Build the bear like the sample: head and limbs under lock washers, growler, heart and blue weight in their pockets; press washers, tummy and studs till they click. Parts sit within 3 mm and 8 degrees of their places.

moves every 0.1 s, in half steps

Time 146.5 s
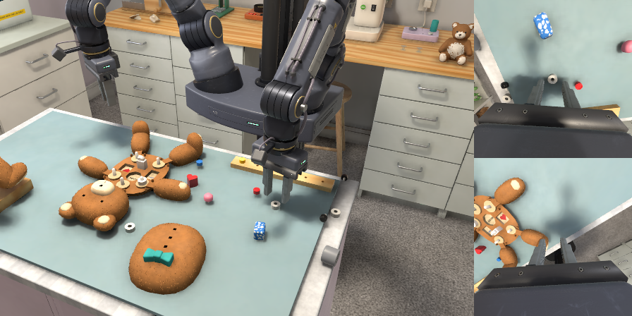C534 R412621499507600504447501584028e430527564 L519647429500600500420500561035e552534476

R445472612508554483500
R446472609506554484500
R445470606505554485500
R454474591503546486500
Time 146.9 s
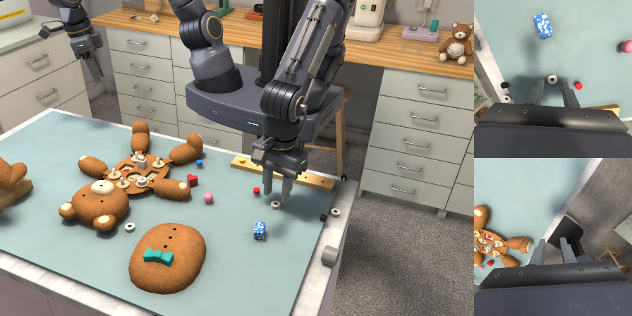C534 R400615523520598503484501599028e432524577 L519647429500600500420500561035e552534476

R463480572502536488500
R480488541501520493500
R495496513
hold
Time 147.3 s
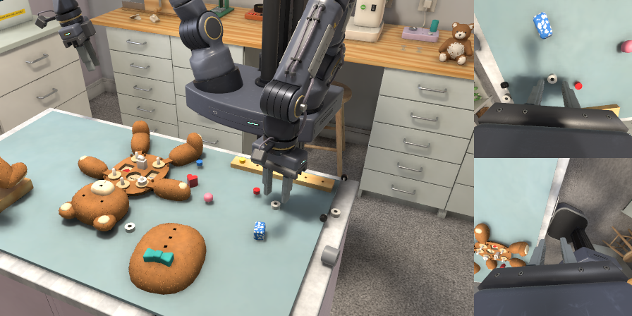C534 R395613532526596499502500600028e432524581 L519647429500600500420500561035e552534476

R503500501501500502500
hold
hold
hold
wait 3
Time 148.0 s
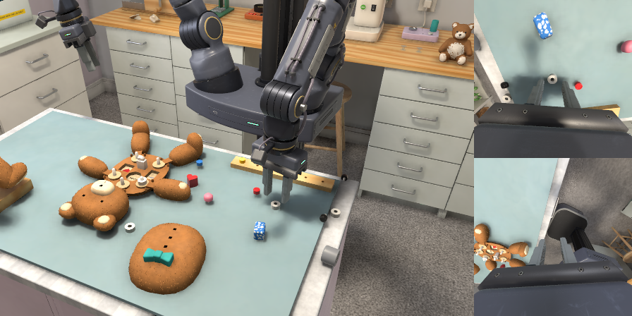C534 R395613532526597500502500600028e433524581 L519647429500600500420500561035e552534476

hold
L501520497
L500540496503500501500
L501530497
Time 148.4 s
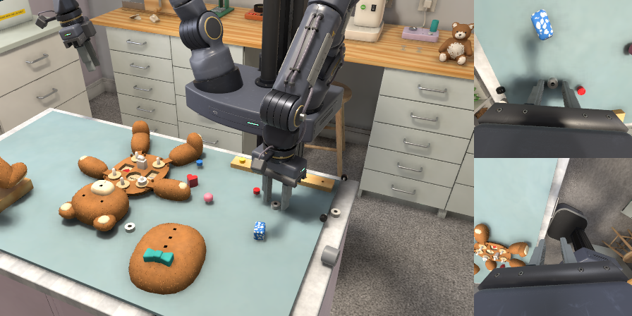C534 R395613532526597500502500600028e433524581 L519652429500600501420499561035e551536473

hold
L501498502
hold
L500500500500500500465
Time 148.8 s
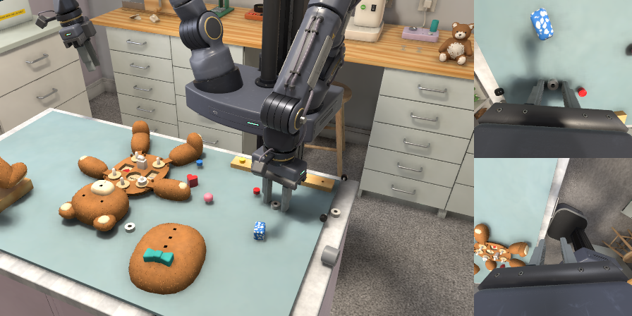C534 R395613532526597499502500600028e433524581 L519652428500600501420499561035e550537472

hold
L501498502
hold
hold
hold
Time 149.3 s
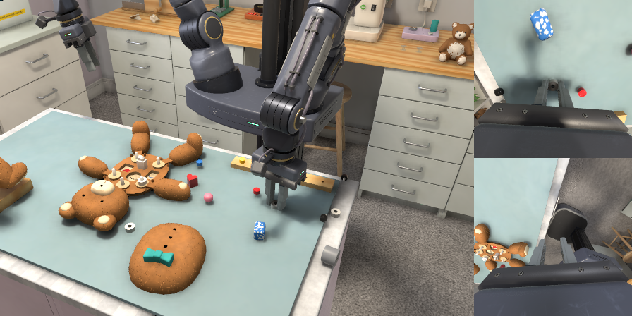C534 R395613532526597500502500600028e433524581 L519652428500600501420499561018e550537472

L499494503
L488474507
L468456518498504501500
L434454534499508498500
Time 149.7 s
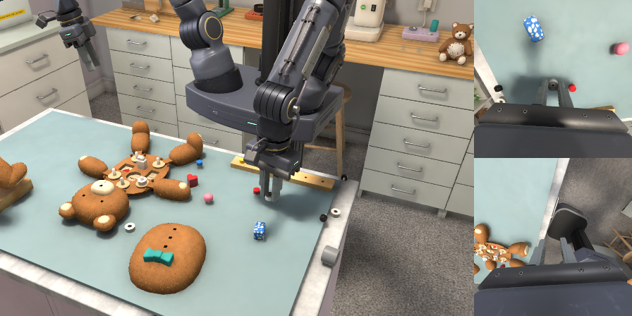C534 R395613532526597500502500600028e433524581 L514646431500600500422500562018e550534475

L405464549499510498500
R500500500 L389476556500512500500
L388482558501514502500
L386484559500514500500
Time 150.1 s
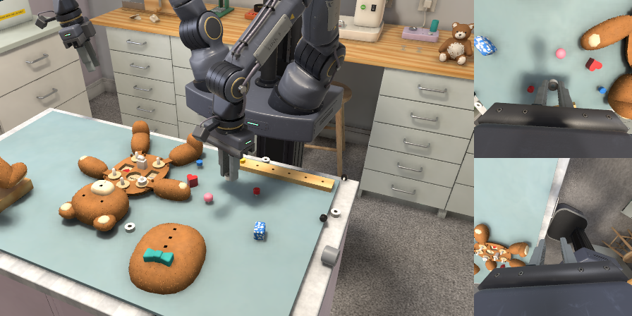C534 R395613532526597500502500600028e432524581 L490641443500600500428500569018e540533479

L386484559500514500500
L386484559501512502500
L384484560501512502500
L388486558500514500500
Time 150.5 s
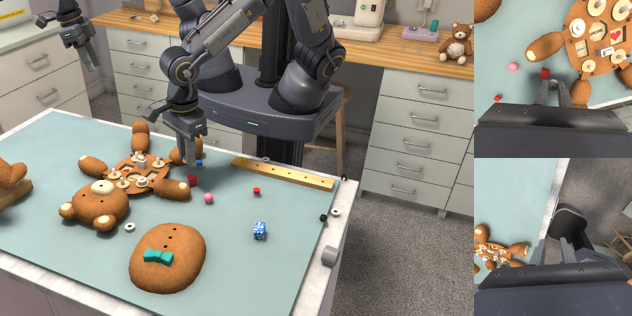C534 R395613532526597500502500600028e432524581 L465638455501600500435500576018e526535482

L393492556498514501500
L417506544499510503500
L445518530501506502500
L477514512
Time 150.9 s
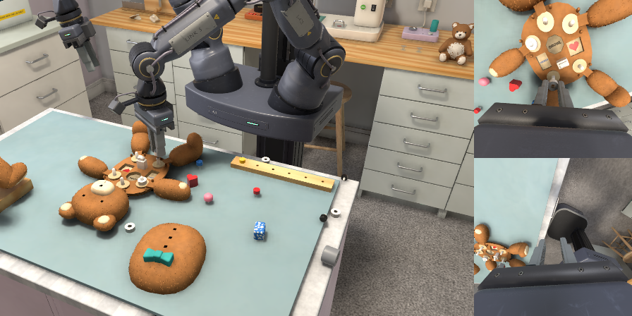C534 R395613532526597499502500600028e432524581 L448640463500600500440500580018e513541485

hold
hold
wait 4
L504498498
hold
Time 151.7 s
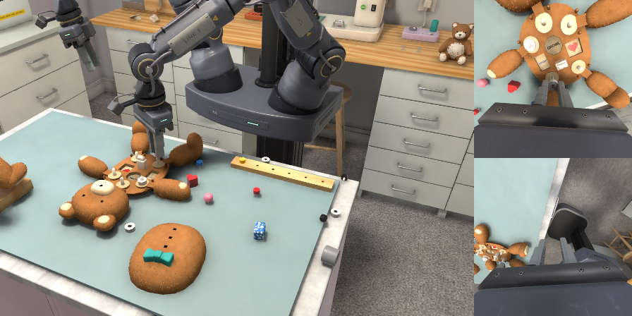C534 R395613532526597499502500600028e432524581 L448640463500600500440500580018e512541485

hold
hold
L504504500
L504510498
L504514498
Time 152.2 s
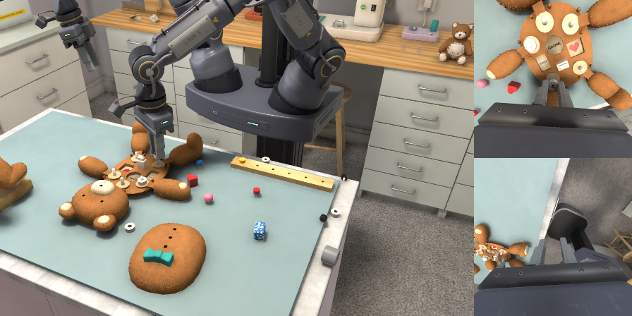C534 R395613532526597499502500600028e432524581 L448642462500600500440500580018e512542485

L502514499
L503516501
L503518501
L503520501
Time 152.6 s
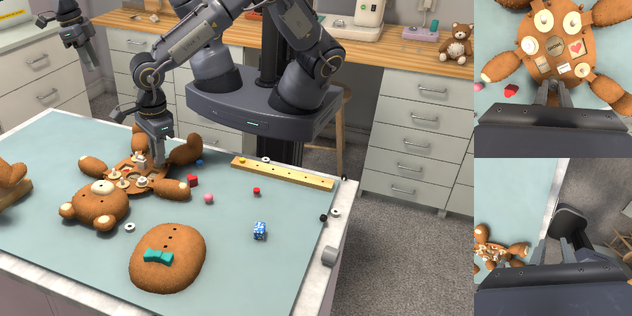C534 R395613532526597499502500600028e432524581 L448645462500600500440500580018e511543484

L503520501
L503520501
L503526501
L503526501
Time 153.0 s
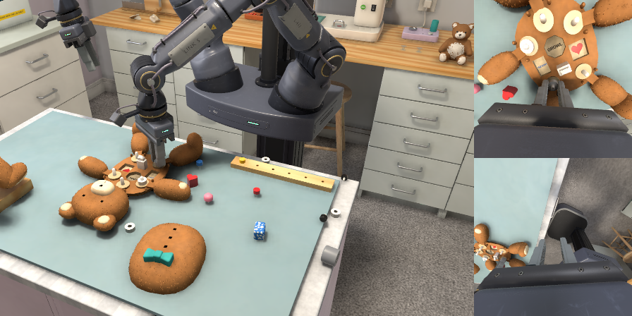C534 R395613532526597499502500600028e432524581 L448647462500600500440500580019e510544484

hold
L505512502
L505502502
L505500502
